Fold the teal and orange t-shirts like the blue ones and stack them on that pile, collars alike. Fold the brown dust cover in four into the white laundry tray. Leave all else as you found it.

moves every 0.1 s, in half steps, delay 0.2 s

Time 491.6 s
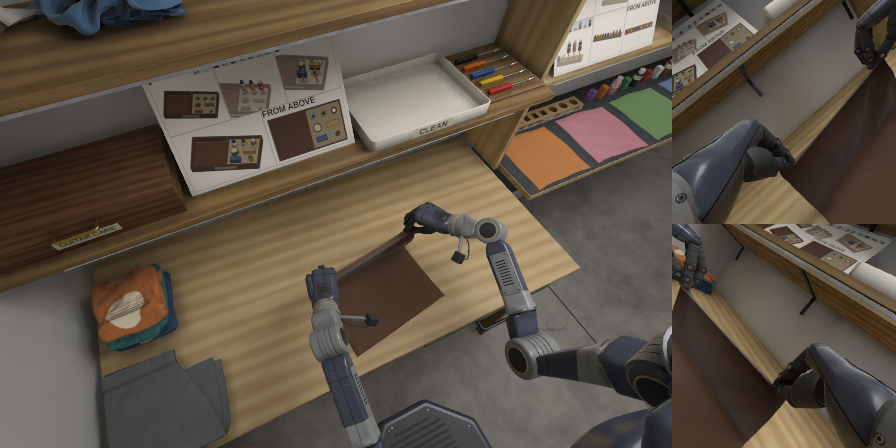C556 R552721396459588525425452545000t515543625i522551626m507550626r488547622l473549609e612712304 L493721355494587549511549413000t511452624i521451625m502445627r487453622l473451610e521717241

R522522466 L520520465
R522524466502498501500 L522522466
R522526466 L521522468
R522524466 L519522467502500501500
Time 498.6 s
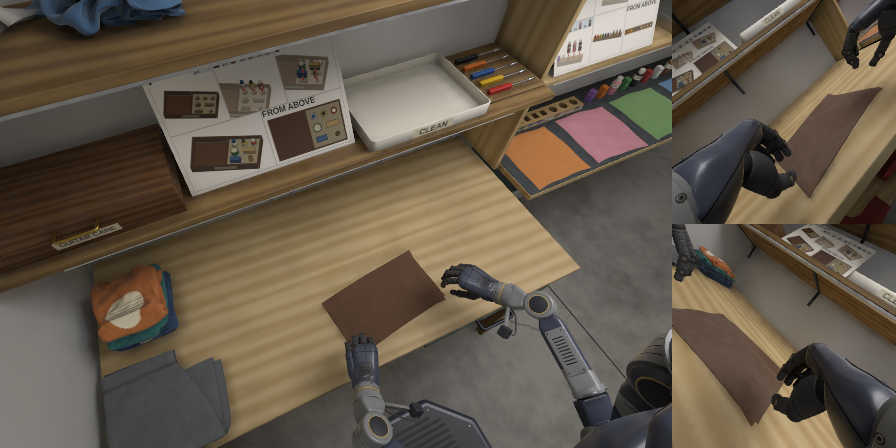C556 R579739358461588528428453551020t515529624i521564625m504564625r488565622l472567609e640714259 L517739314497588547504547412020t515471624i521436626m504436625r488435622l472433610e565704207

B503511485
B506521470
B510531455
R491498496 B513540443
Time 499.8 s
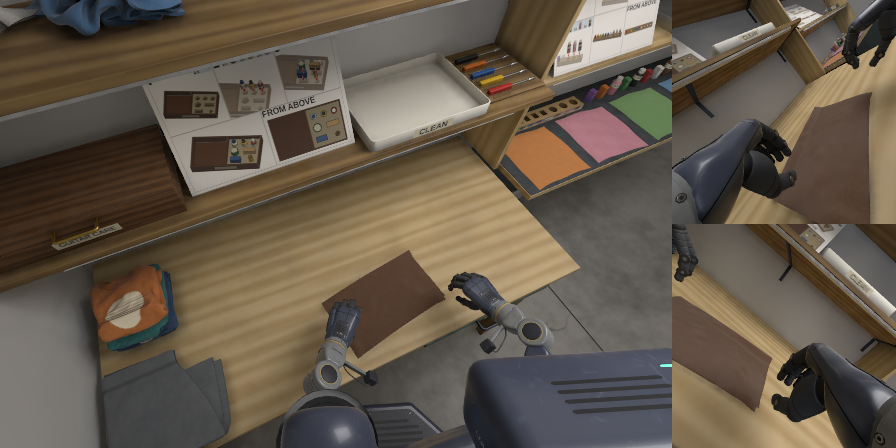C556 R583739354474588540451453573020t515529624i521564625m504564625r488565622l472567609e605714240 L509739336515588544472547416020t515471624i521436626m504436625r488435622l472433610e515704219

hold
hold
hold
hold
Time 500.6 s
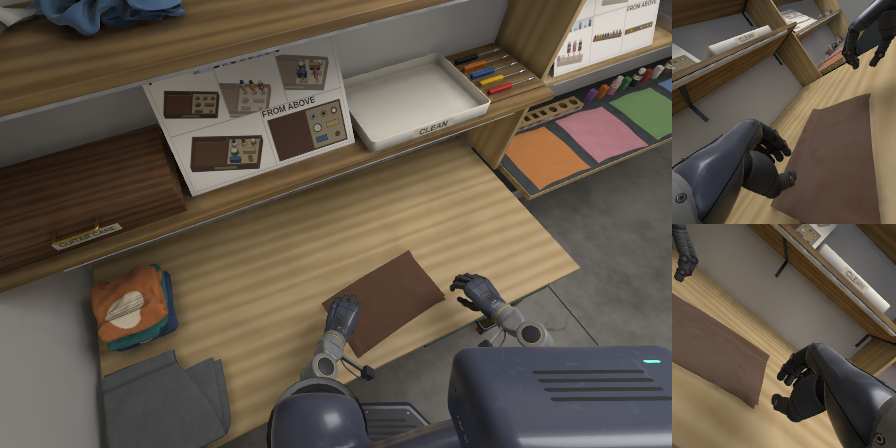C556 R584739354476588541455453576020t515529624i521564625m504564625r488565622l472567609e600714239 L510739339517588544468547418020t515471624i521436626m504436625r488435622l472433610e510704222

R472498488492518500500m500510500r500509500l500508499 L498500544492514504500m500490500r500491500
R468500486490520498500l500504499 L496500552492516504500
R466500486488522498500 L496498554490520504500
R464498486488524500500 L498498552490520504500
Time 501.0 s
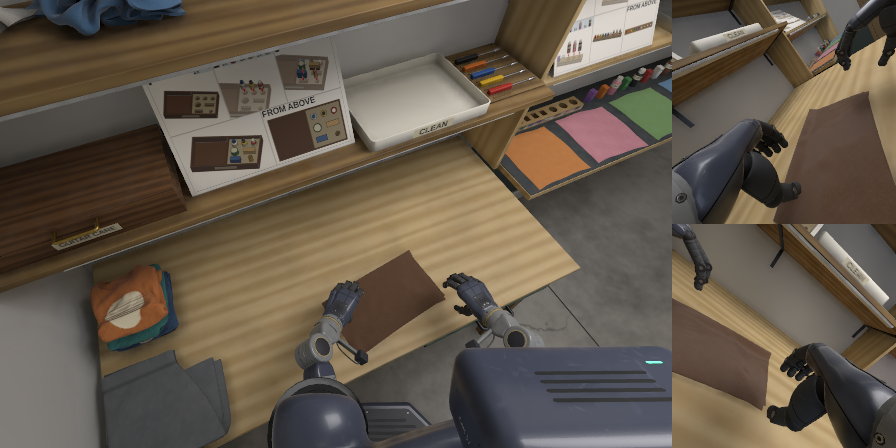C556 R579739351481590538464457583055t515512624i521582625m504582625r488582622l473583609e601712235 L509739347518591537459541419054t515488624i521418626m504418625r488418622l472416609e505711232

R466498486488524500500 L502500550490520504500
R468500488490524500500 L504500546490520506500
R468500488490524500500 L504498542490520506500
R468500488488524500500 L506498536490520504500
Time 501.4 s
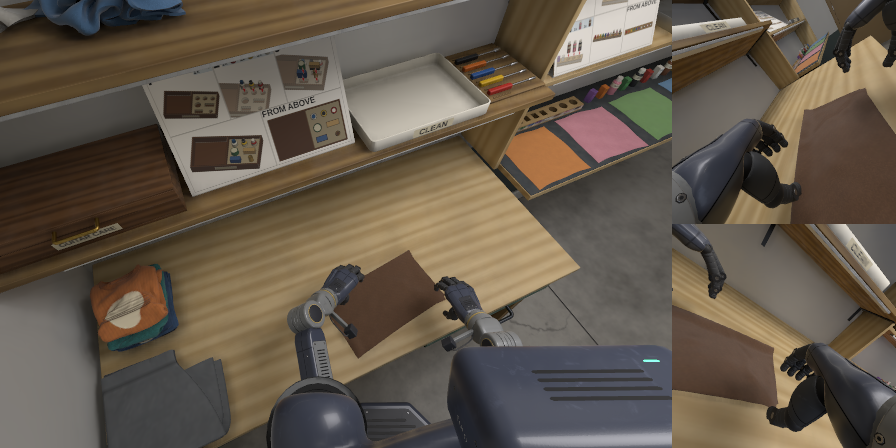C556 R572739348488594533479465592056t515511624i521582625m504582625r488582622l472584609e599711232 L509739359521594526445533423056t515489624i521418626m504418625r488418622l472415609e496717251

R468500488488524500500 L508500532490520504500
R470502490488524498500 L512500526490520504500
R472500490488524498500 L514500520492520504500
R472502490490524502500 L516502514494520506500
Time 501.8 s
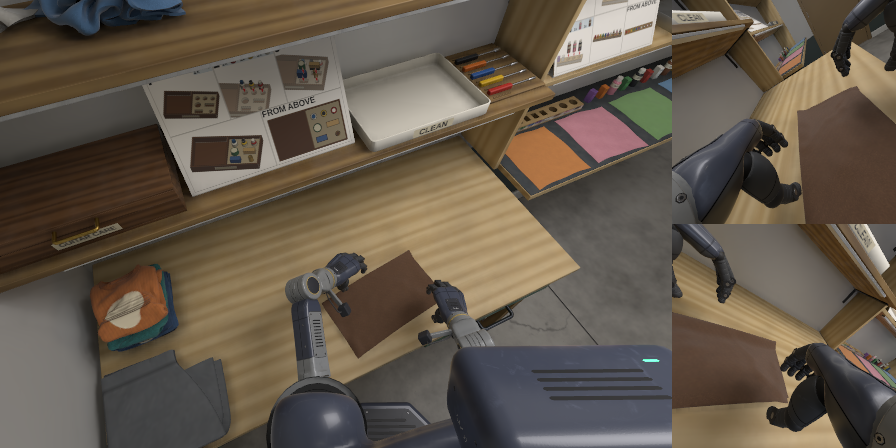C556 R565740346493596526497474596056t515511624i521582625m504582625r488582622l472584609e597712234 L511740367520597515433525431056t515489624i521418626m504417625r488418622l472415609e490717268

R470502490492524502500 L520502510494520506500
R468502492492526502500 L522502508494522504500
R468506496494526504500 L520504508494522504500
R468508498494524506500 L518508508496522506500
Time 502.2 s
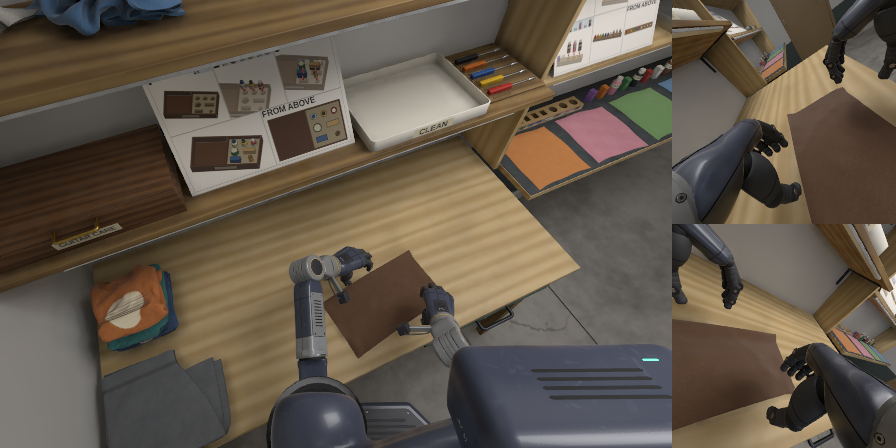C556 R558740344497598520515481597056t515511624i521582625m504582625r488582622l472584609e598715242 L514740370518598507422519441056t515489624i521418626m504417625r488418622l472415609e486715279

R468510498494524504500 L520508508496522506500
R470512498494526504500 L520510506496522504500
R472512500494526504500 L518512506496522504500
R474514500492524504500 L518516506496522506500
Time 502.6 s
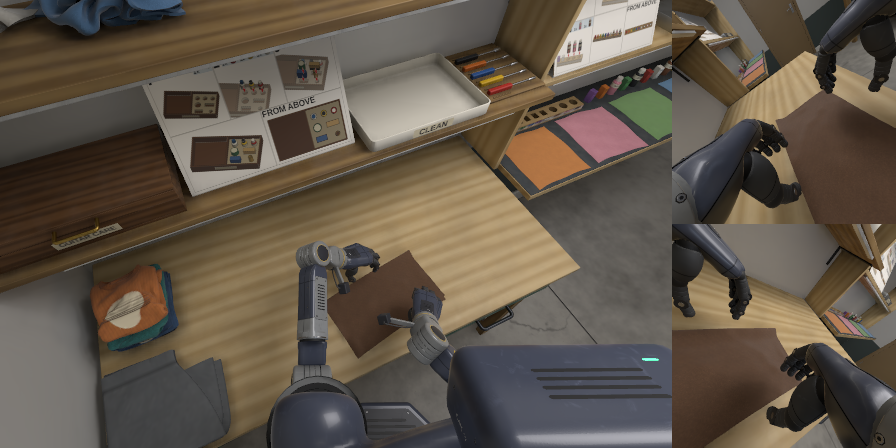C556 R551742343498599516534485593056t515511624i521582625m504582625r488582622l472584609e602717259 L518742372515599500412513455056t515489624i521418626m504417625r488418622l472415609e484712287

R476518500492524504500 L518520504496520506500
R480530500494524506500 L518532500496518506500
R484540500494520504500 L516540498498518506500
R488542500494514504500 L512538498500514504500
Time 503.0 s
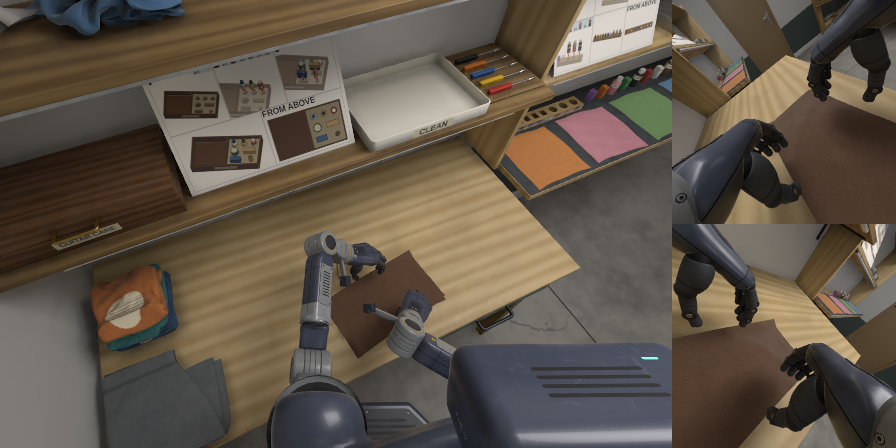C556 R545746344497599512552491585056t515511624i521582625m504582625r488582622l472584609e602716278 L522747373510599494405508469056t515489624i521418626m504417625r488418622l472415609e484709295

R492534500496510504500 L510530498500510504500
R496518498498506502500 L506514498
R500504498500502500500 L502502498
hold
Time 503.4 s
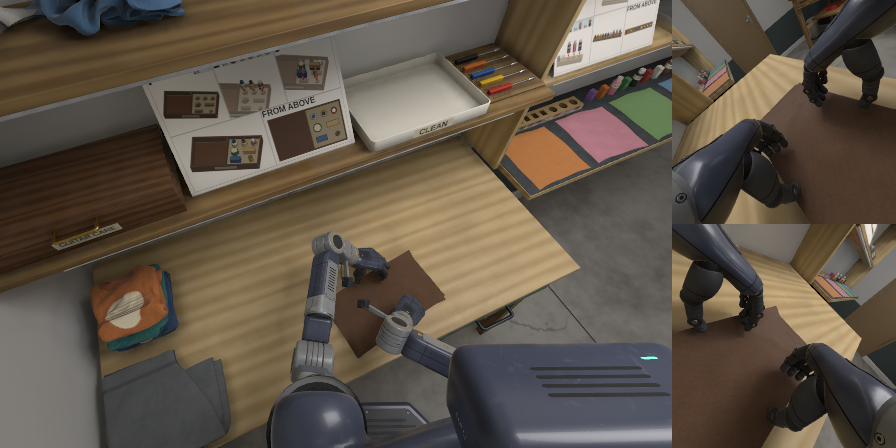C556 R543755344496600509561496579056t515511624i521582625m504582625r488582622l472584609e599715283 L524755373506600492402504479056t515489624i521418626m504417625r488418622l472415609e485707299

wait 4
R502498498 L502498498
hold
R502500498
hold
hold
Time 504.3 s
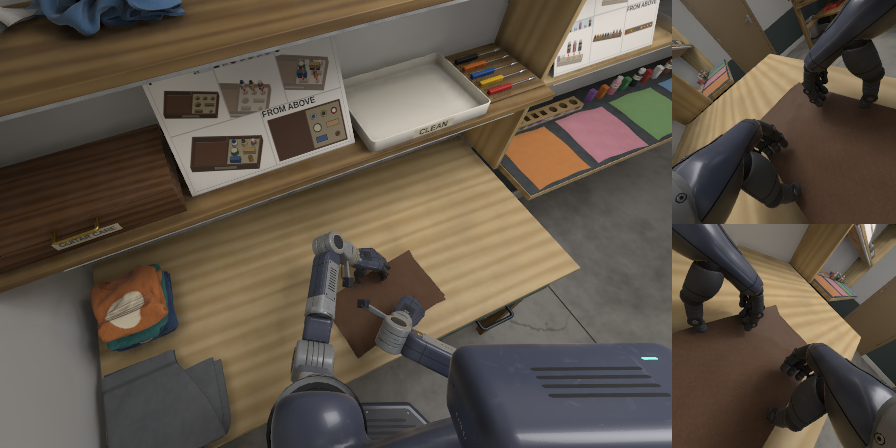C556 R543755344496600509561496579056t515511624i521582625m504582625r488582622l472584609e599715283 L524755373506600492402504478056t515489624i521418626m504417625r488418622l472415609e485707299

L502500498
R502502498 L502502496
R502506498 L502506496
R502506498 L502506498
R502506498 L502506498
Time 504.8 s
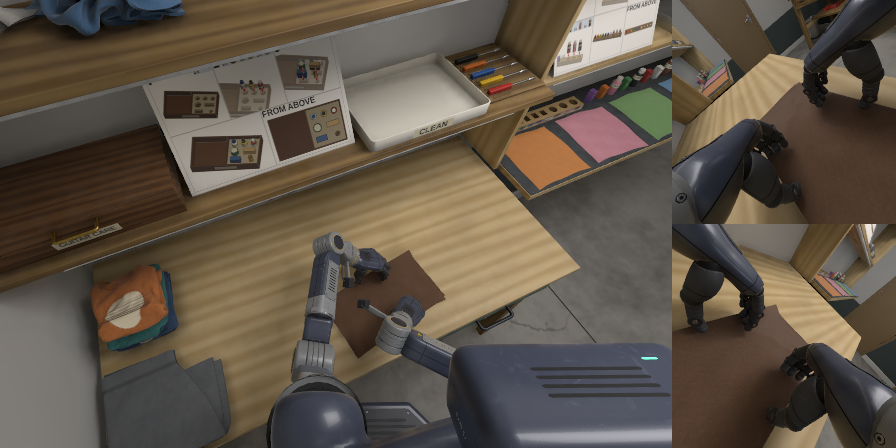C556 R543755344496600509561496579056t515511624i521582625m504582625r488582622l472584609e599715283 L525755373506600492402504478056t515489624i521418626m504417625r488418622l472415609e485707299

R502506498 L502506496
R502506498 L502506496
R502504498 L502504498
hold
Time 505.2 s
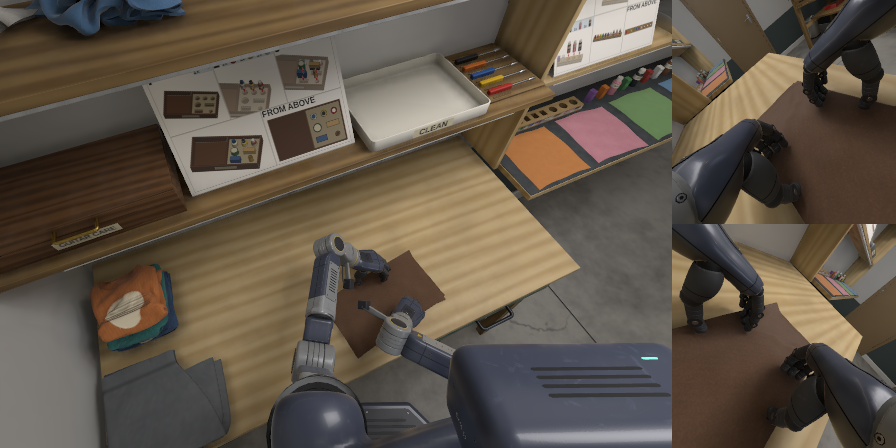C556 R543757344496600509561496579056t515511624i521582625m504582625r488582622l472584609e599715282 L525757372506600492402504478056t515489624i521418626m504417625r488418622l472415609e485707299

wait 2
L500502498
R500504498 L500504498
hold
L502504498
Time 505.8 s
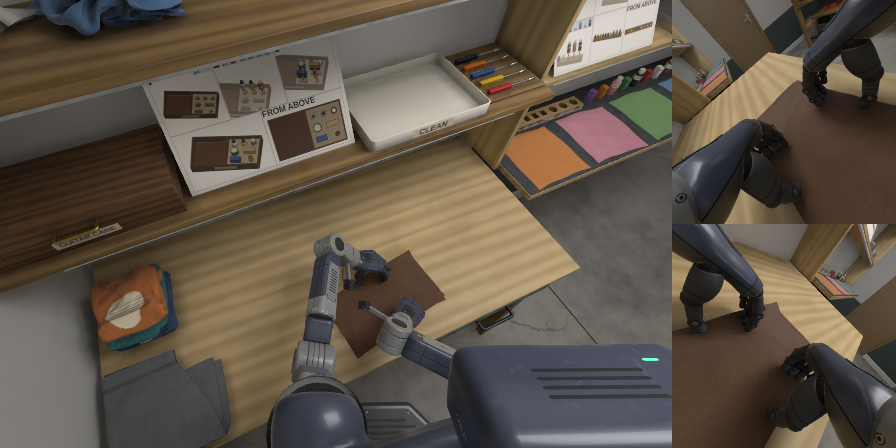C556 R543757344496600508561496579056t515511624i521582625m504582625r488582622l472584609e599715282 L525757372506600493402504478056t515489624i521418626m504417625r488418622l472415609e485707299

R502504498
L500506496t500499501
hold
hold
hold
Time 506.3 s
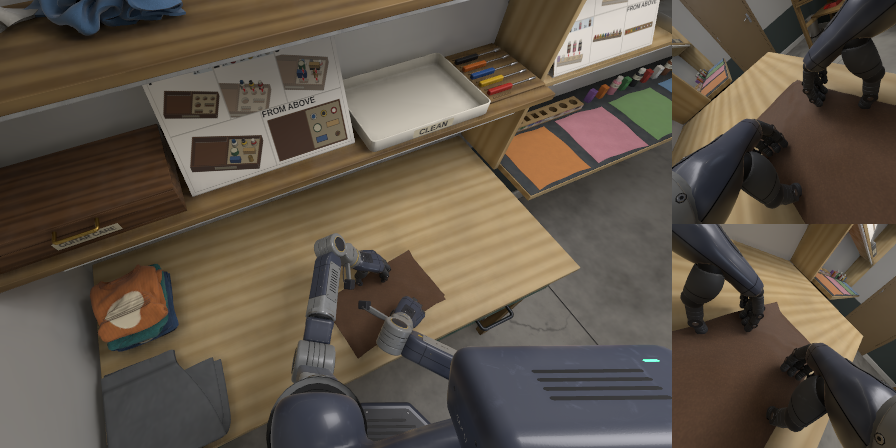C556 R543757344496600508561496579056t515511624i521582625m504582625r488582622l472584609e599715282 L525757372506600493402504478056t515489624i521418626m504417625r488418622l472415609e485707299

L500506498
hold
R500506498 Lt500499500
hold
hold
Lt500499499
Rt501500501
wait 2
R502506498t501504500i500496500m500496500r500496500l500494500 L502506496t500495500i500504500m500504500r500504500l500506500
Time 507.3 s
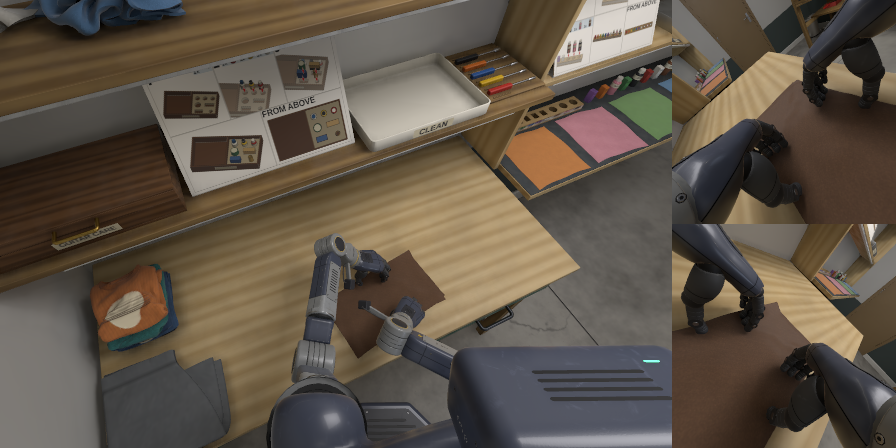C556 R543757344495600508561496579056t515511625i521582625m504582625r488582622l472584609e599715282 L525758373506600493402504478056t515489624i521418626m504417625r488418622l472415609e485707299

Ri500495501m500495500r500495500l500493500 Li500505500m500505500r500505500l500507500
Ri500495501m500495500r500495500l500493500 Li500505500m500505500r500505500l500507500
Rt500505500i500495500m500495500r500495500l500494500 Lt500495501i500505500m500505500r500505500l500507500
Ri500494500m500495500r500495500l500494500 L502508496t500495501i500505500m500505500r500506500l500506500
Ri500494500m500495500r500494500l500494500 Li500506500m500505500r500506500l500506500
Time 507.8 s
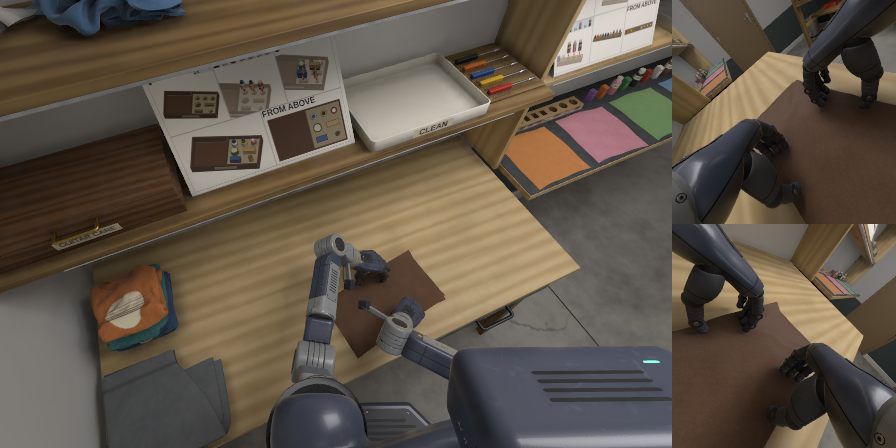C556 R543757343495600508561496579051t515512625i521578626m504578625r488578622l472578609e599715282 L525758372506600493402504478050t515488624i521422626m504422625r488422622l472422609e485707299

Rt500505500i500494500m500495500r500494500l500494500 Lt500499500i500506500m500505500r500506500l500506500
Rt500506500i500493500m500495500r500494500l500495500 L500508498i500506500m500505500r500506500l501506500
Ri500494500m500495500r500494500l500495500 Li500506500m500505500r500506500l501505500
Rt500507500i500494500m500495500r500494500l500495500 Li500506500m500505500r500506500l500505500
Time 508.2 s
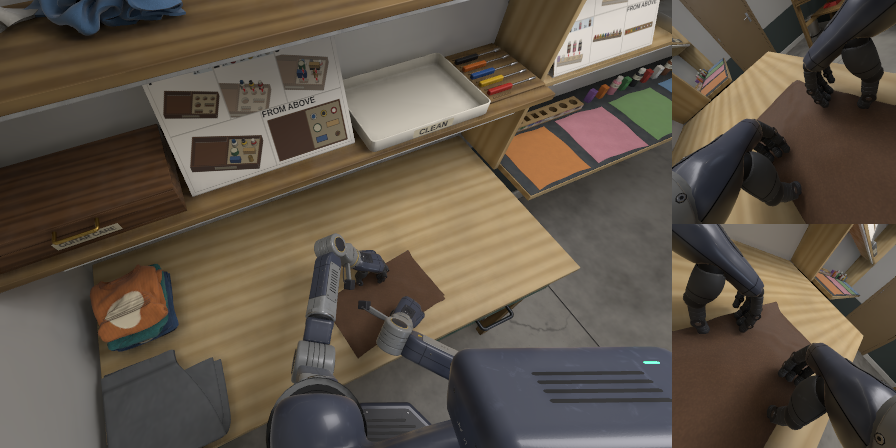C556 R543757343495600508561496579043t515513625i521570626m504572625r488571622l472570609e599715282 L525757372505600493402504478043t515487625i521429626m504428625r488429622l472430609e485707299

Rt500507500i500493500m500495500r500494500l500495500 L502506496i500506500m500505500r500506500l500504500
Rt500508500i500493500m500495500r500494500l500496500 Li500506500m500506500r500506500l500504500
Rt500509500i500493500m500495500r500494500l500496500 Li500506500m500506500r500506499l500504500
Rt500510499i500493499m500494499r500494500l500496500 L500508496i500506500m500506500r500506499l500504500
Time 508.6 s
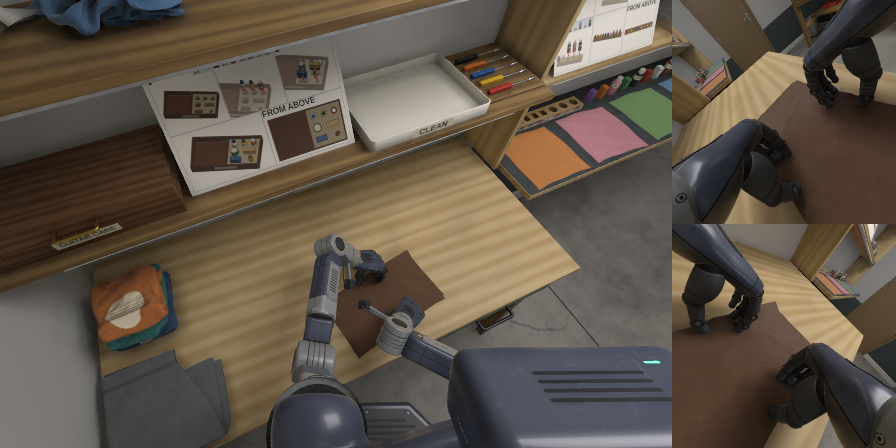C556 R543757344495600508561496579033t515516625i521562626m504565626r488563622l472563609e599715282 L525758373505600493402504478037t515488624i521437626m504434626r488437622l472437609e485707299

R502506498t500510499i500493499m500494499r500494499l500496500 Li500506500m500506500r500506500l500504500
Rt500509499i500494499m500495500r500494499l501496500 Li500507500m500506500l500504500
Rt500508500i500495500m500496501r500494500l501495500 Li500507499m500506500r500505500l500504500
Rt500507500i500496499m500495500l500496500 Li500507498m500506499r500506500l500504500
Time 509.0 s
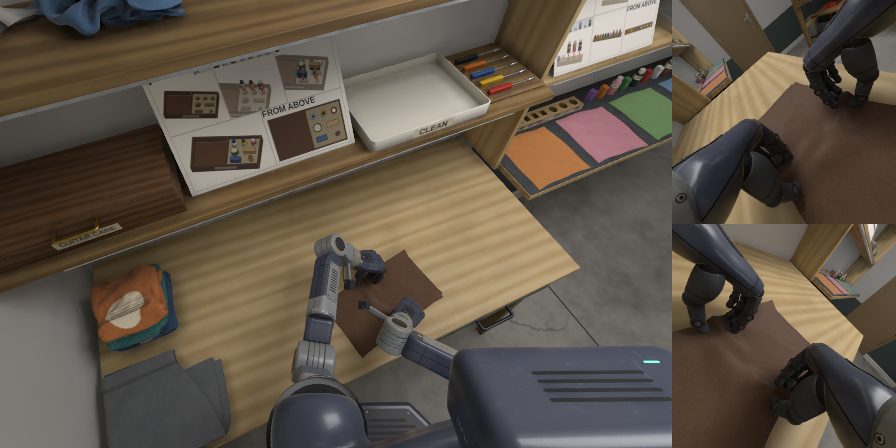C556 R543757343495600508561496579017t515524625i521553625m504558625r488555622l472558609e599715282 L525757373506600493402504478030t515488624i521444626m504441626r488445622l472442609e485707299

Rt500508499i500497499m500494499r500495500l500496500 Lm500506500l500504500
Rt500509499m500494499l500496500 Lm500506500r500504500l500505500
Rt500509499i500499500m500495500l500496500 Lm500505500l500504500
R502506498500500500500m500495500 Lt501477497i499505498m500503498
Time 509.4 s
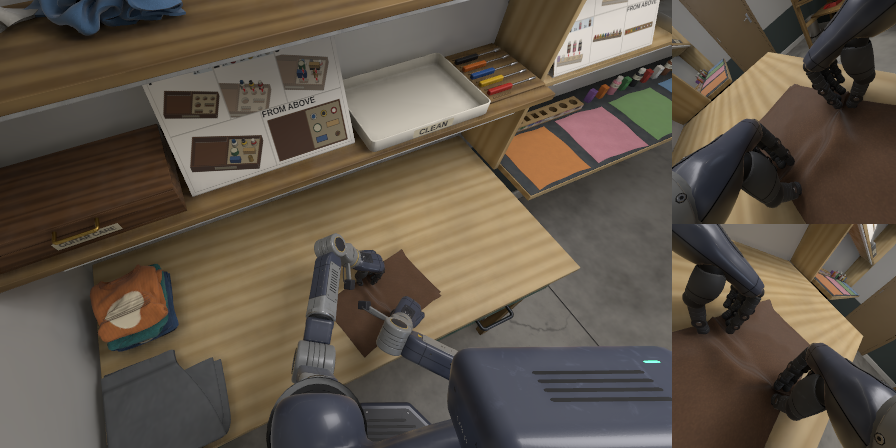C556 R543757343496600509561496579006t515530625i521548624m504553625r487549622l472553609e599715282 L525757373506600493402504478023t515488625i521452625m504448626r487451622l472447609e485707299

Rt501511497i500497499m500497499 Lt502462491i498513494m501506496
Rt502526490i499489495m501493496 Lt504454484i497518490m501509494
Rt504538482i498482491m501490494 L500504498i498517491m501509496
Rt505540480i497481490m501489494 Lt504468486i497517491
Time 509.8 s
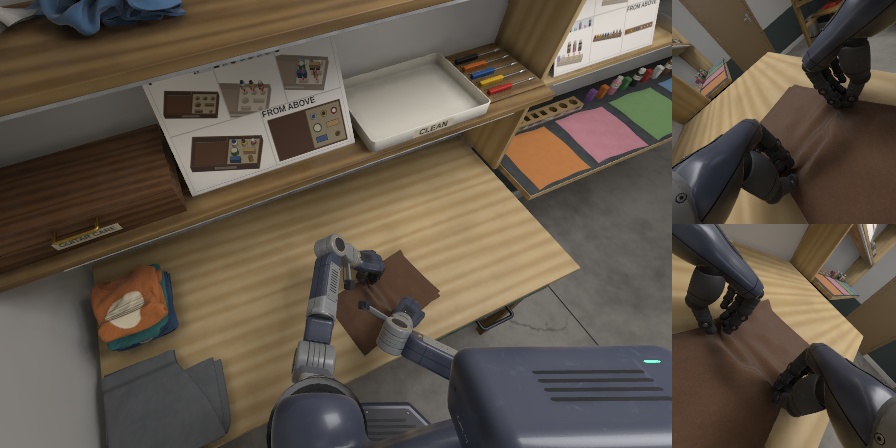C556 R543757344495599509561496579001t515533625i521548625m504550626r487547622l472549609e599715282 L525758372506600493402504478002t516472623i521456623m504454624r487453622l472451609e485707299

Rt504536481 L500506498t504468486
Lt504466485
L500508496
Rm500488494
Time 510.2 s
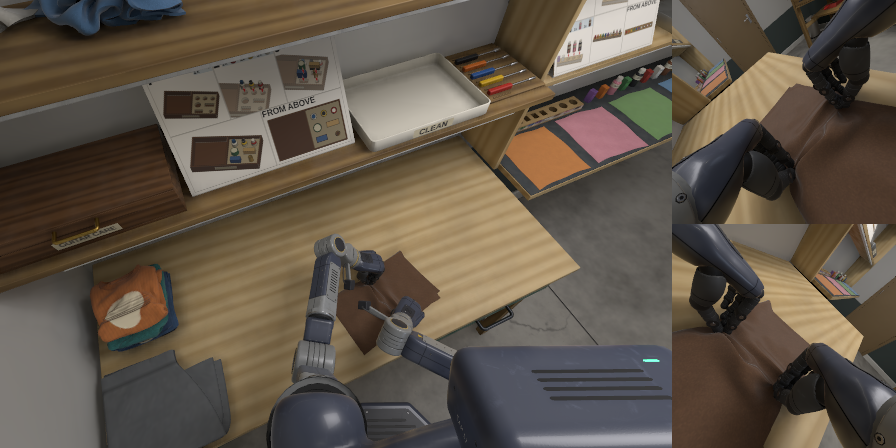C556 R543757344495599509561496579000t515539624i521545624m505550625r487547622l472549609e599715282 L525758373506600493402504478000t515468623i521456623m503456623r487453622l472451609e485707299

Lt504466485
R502508498
hold
R502506498
L500506498
hold
hold
L500508496t504466484
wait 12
R502500498 L502502498
R502494498 L500496498
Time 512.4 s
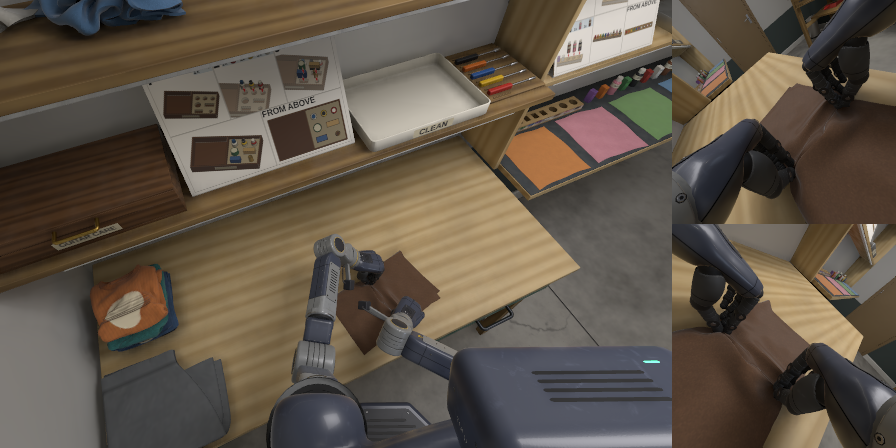C556 R543757344495599509561496579000t515538624i521546624m506550625r487547622l472549609e599715282 L525758372506600493402505478000t515467623i521455624m503456624r487453622l472451609e485707299

R502486498 L500486498
R502478496 L500476496
R500472496 L500468496
R500470496 L500466498
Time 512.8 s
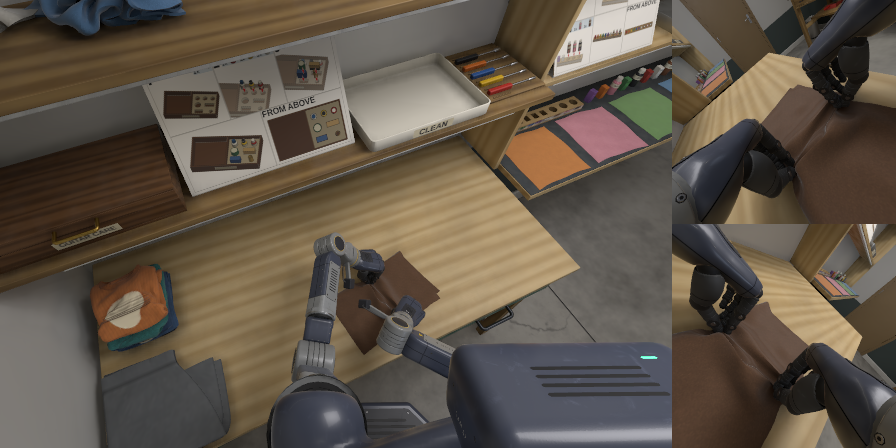C556 R544755344496600508561496579000t515539624i521546624m506550626r487547622l472549609e599715282 L525756373506600492402504478000t515466623i521454624m503456624r487453622l472451609e485707299

R500468498 L500466500
R502470500 L502468498
R502472498 L500472498
R502474498 L500474498
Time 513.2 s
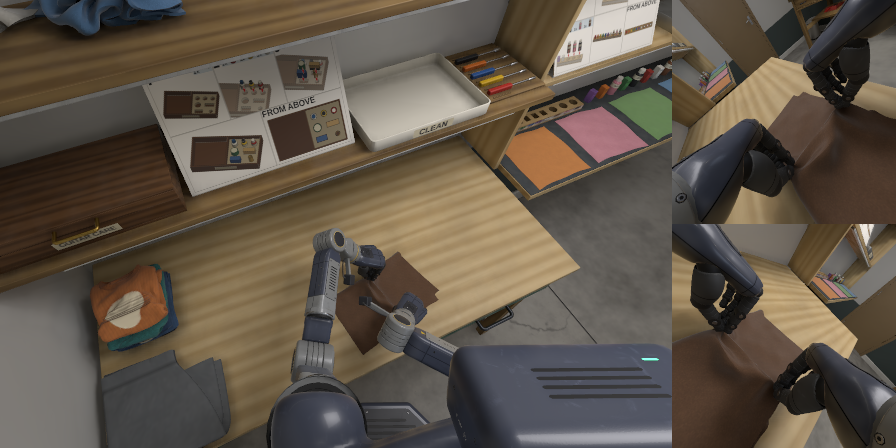C556 R543749343496600509561496579000t515539624i521546624m506550626r487547622l472549609e599715283 L525750372506600493402504478000t515464622i521454624m503455624r487453622l472451609e485707299

R500480498 L500478498
R500486498 L502484498
L502492500
R502498498
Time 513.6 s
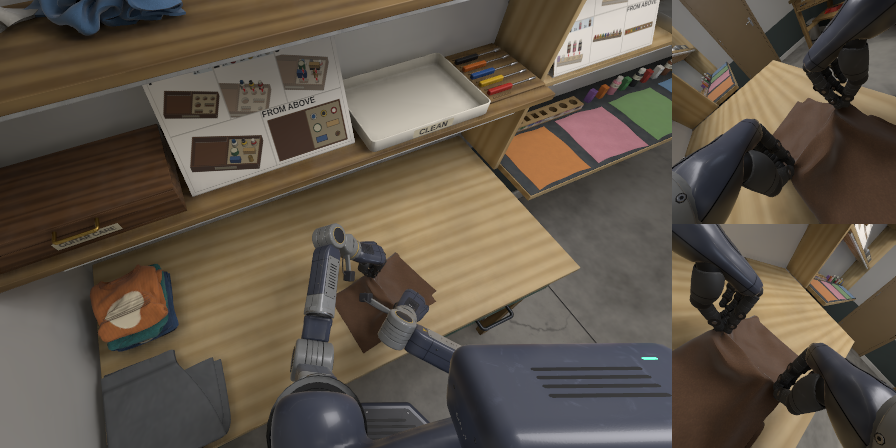C556 R543744343496600509561496579000t515539624i521546624m506550626r487547622l472549609e598714285 L525744372506600493402504478000t515464622i521454624m503455624r487453622l472451609e484707299

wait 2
Rt504535482i498483491m499489494r500501500
Rt502521491i499496498m498500498r499510502l497509503
Rt500491500i501522504m498522502r498524503l498523504
Rt500469501i502540502m498536500r499538501l500536500
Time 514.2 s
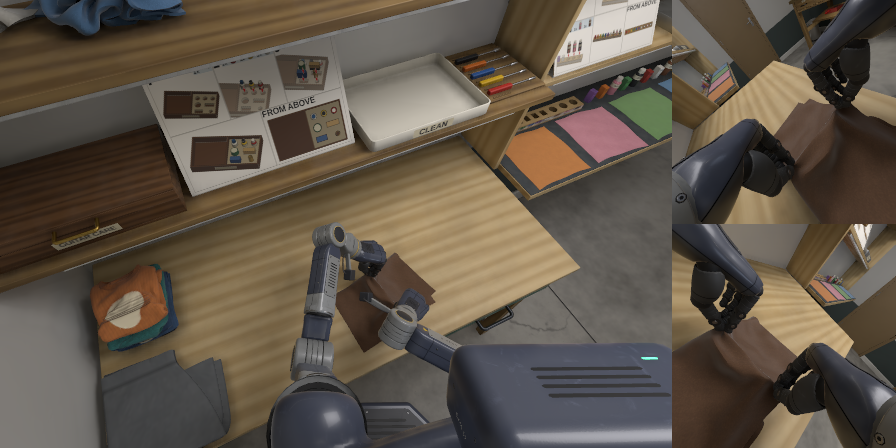C556 R544743343496600509561496579000t515539624i521546624m506550626r487547622l472549609e598714285 L525743373506600492402504478000t515464622i521454624m503455624r487453622l472451609e484706300

Rt501463502i501536500m499531499r500527499
Rt500473500i499520498r502513498l502514497
Ri499508498m500507499r502508498l502509497
Rr501506499
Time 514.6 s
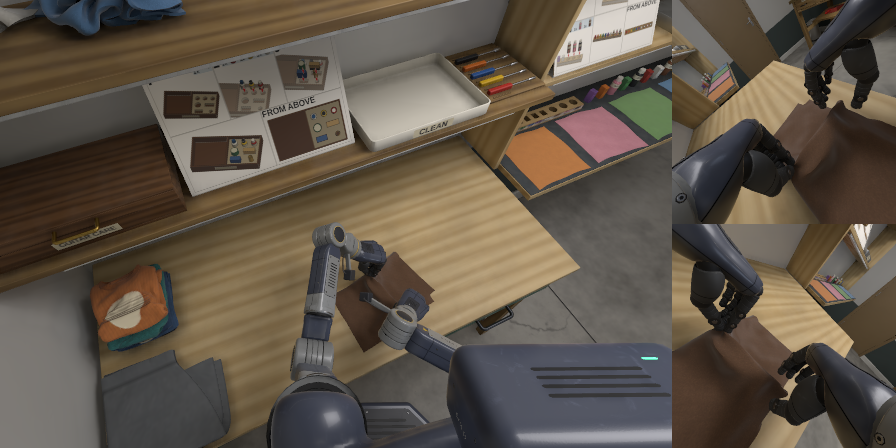C556 R544743343496600509561496579040t515522625i522576628m504578627r486578624l470579612e598714285 L525743373506600492402504478000t515464622i521454624m503455624r487453622l472451609e484706300

Rt500499500
hold
hold
hold
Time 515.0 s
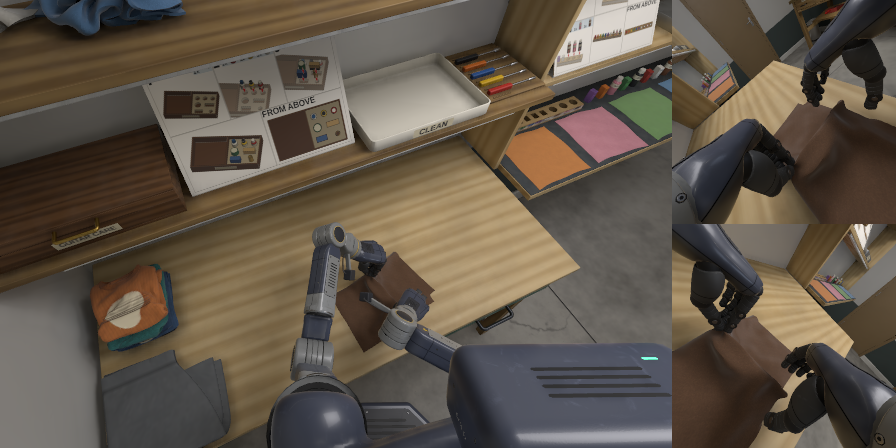C556 R544743343496600509561496579071t515504624i521589625m504589625r488590622l473589609e598714285 L525743373506600492402504478000t515464622i521454624m503455624r487453622l472451609e484706300

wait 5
R502492496502498498500
R504484494506496496500
R506476490508492494500
R508474488510490492500
R508484488512486492500
R508494486512484494500
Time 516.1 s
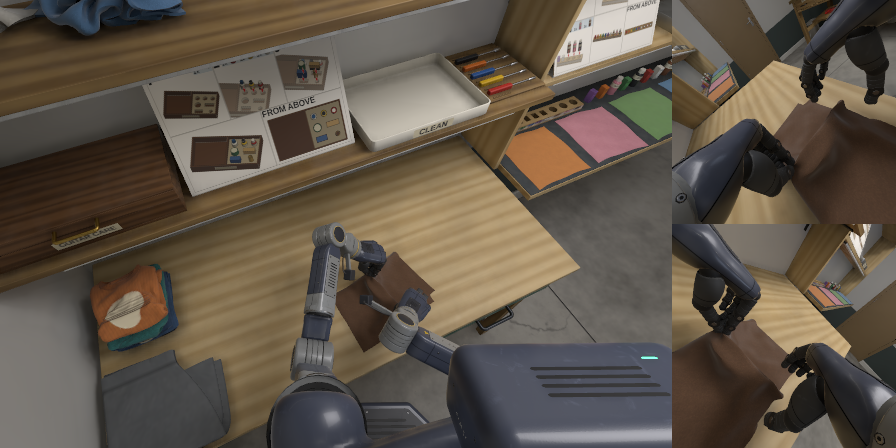C556 R544740343498599512558491581071t515504624i521589625m504589625r488590622l473589609e599714284 L525743373506600492402504478000t515464622i521454624m503455624r487453622l472451609e484706300

R508498484512482494500
R510498482512482494500
R510500482510482496500
R508500482510480496500
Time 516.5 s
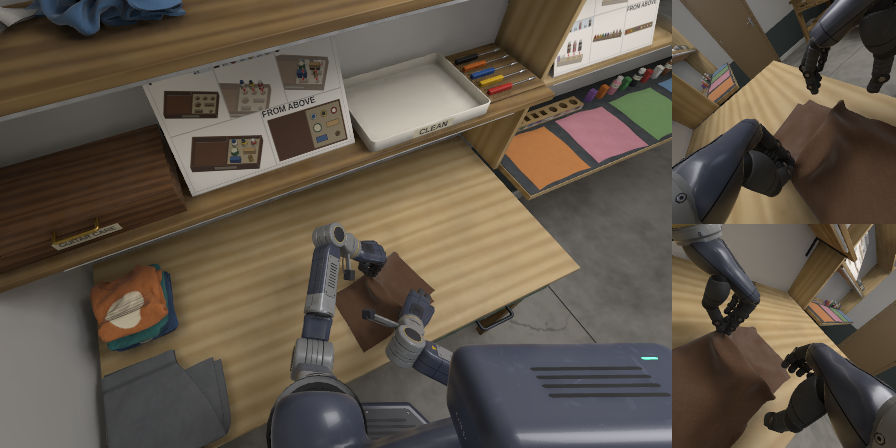C556 R546738341501598519549483585071t515504624i521589625m504589625r488590622l473589609e602716275 L525743373506600492402504478000t515464622i521454624m503455624r487453622l472451609e484706300

R508500482512480496500
R508500482512482496500
R508500482512482496500e488482404
R508500484512482496500e492478414
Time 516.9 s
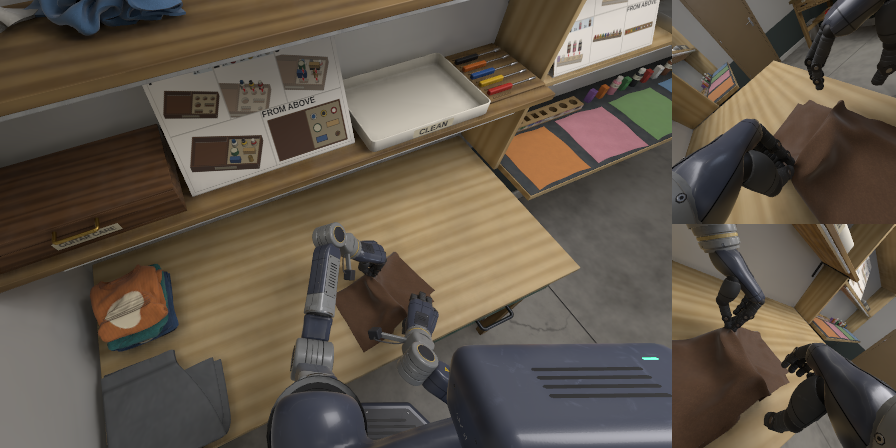C556 R548738337501596528533473590071t515504624i521589625m504589625r488590622l473589609e602717255 L525743373506600492402504478000t515464622i521454624m503455624r487453622l472451609e485706300

R508502486512482494500 L500498498
R508502488512482494500
R506502490510482496500
R504502490510482496500
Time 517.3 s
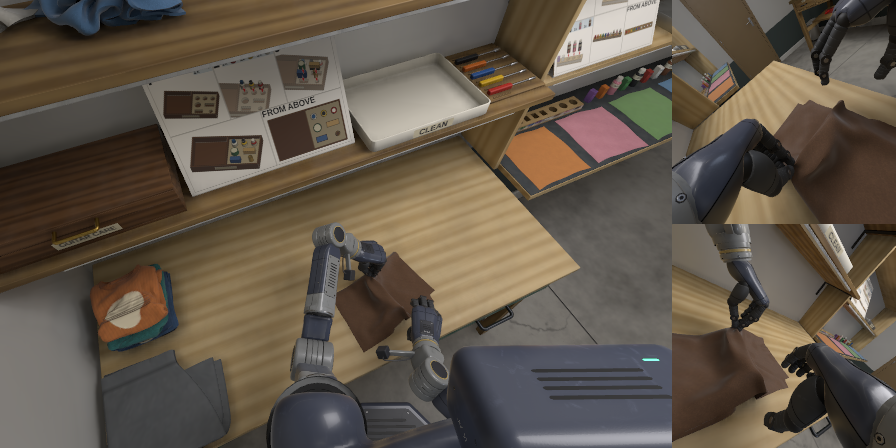C556 R550738334500593537519464591071t515504624i521589625m504589625r488590622l473589609e601713237 L525743372506600492402504478000t515464622i521454624m503455624r487453622l472451609e484706300

R502502492512482498500
R502502496514482498500
R502506496516484500500
R500510496516486500500
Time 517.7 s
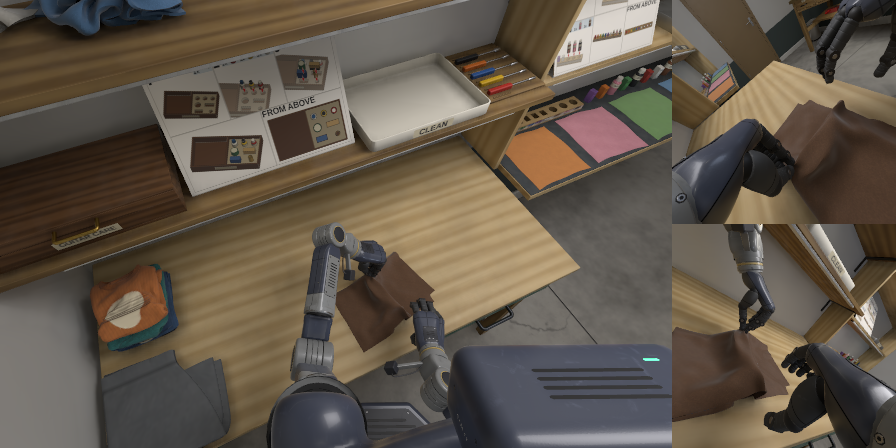C556 R551738333497590544505456590071t515504624i521589625m504589625r488590622l473589609e604709228 L525743372506600492402504478000t515464622i521454624m503455624r487453622l472451609e484706300

R498512496516486500500
R498512496516484500500
R498516494516484500500
R496518494516484500500
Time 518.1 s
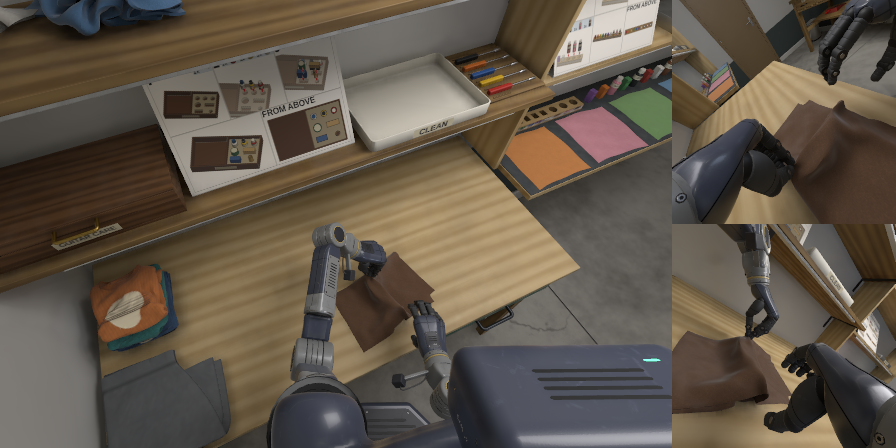C556 R550740333492584554495446584071t515504624i521589625m504589625r488590622l473589609e607706223 L525743372506600492402504478000t515464622i521454624m503455624r487453622l472451609e484706300

R496518496516484500500
R496520498516486502500
R496520498514488502500
R496516498512488500500
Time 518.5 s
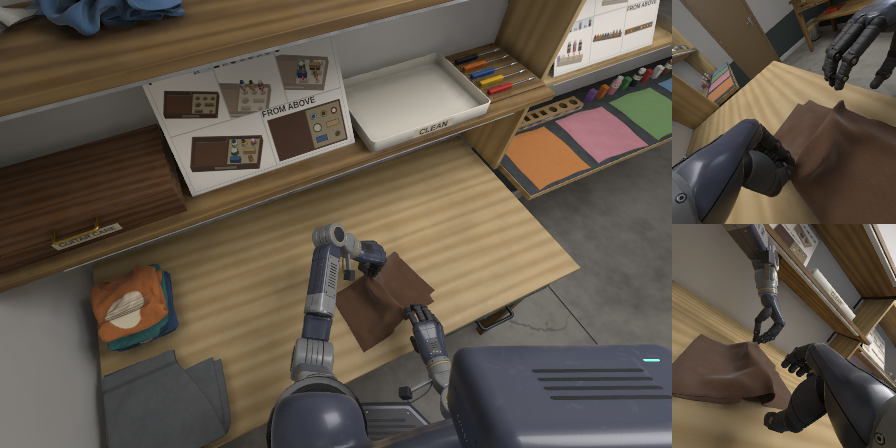C556 R549743333486578561486437577071t515504624i521589625m504589625r488590622l473589609e613705224 L525743372506600492402504478000t515464622i521454624m503455624r487453622l472451609e484706300

R496512500510490500500
R496508500508492500500
R498504498
hold
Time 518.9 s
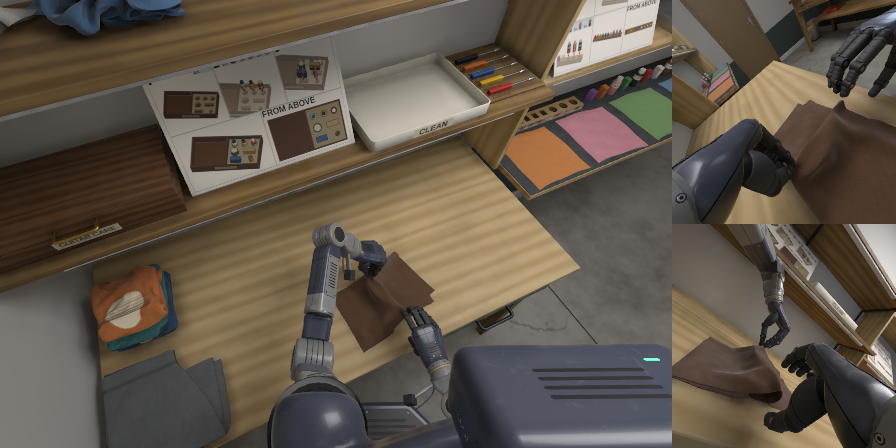C556 R548747333478571567478429567071t515504624i521589625m504589625r488590622l473589609e620706230 L525743372506600492402504478000t515464622i521454624m503455624r487453622l472451609e484706300

hold
R500500498502500500500
R502500498502498502500
R502500500502496502500
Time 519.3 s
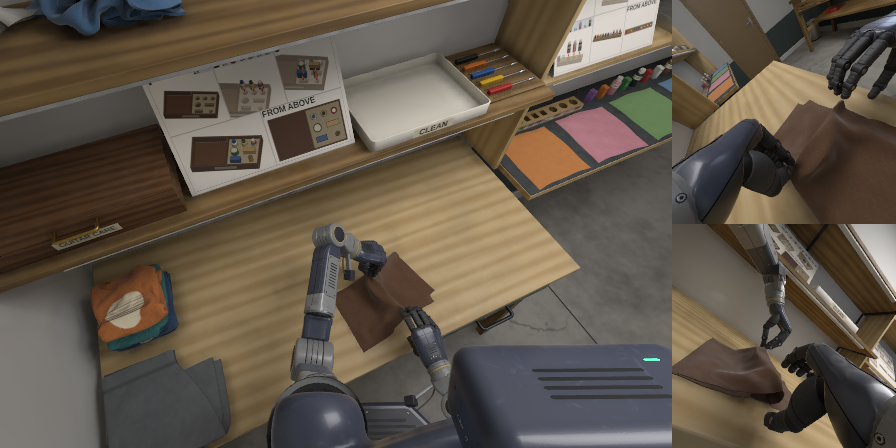C556 R548748333477570568477428566071t515504624i521589625m504589625r488590622l473589609e621707231 L525743372506600492402504478000t515464622i521454624m503455624r487453622l472451609e484706300

R502500502504494502500
R502500504506494502500
R502498506506494502500
R500500508504494502500
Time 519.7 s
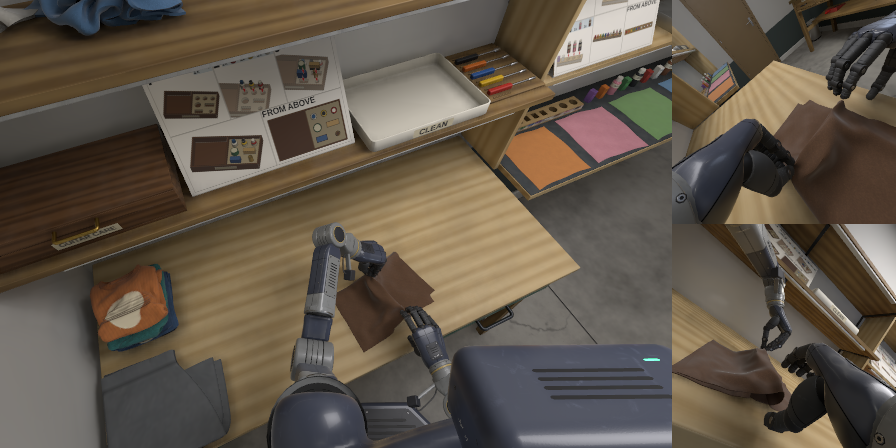C556 R548748333474568569476427564071t515504624i521589625m504589625r488590622l473589609e623707233 L525743372506600492402504478000t515464622i521454624m503455624r487453622l472451609e484706300

R498502508504494502500
R496500508506494502500
R496500510506492502500
R496502510504492502500
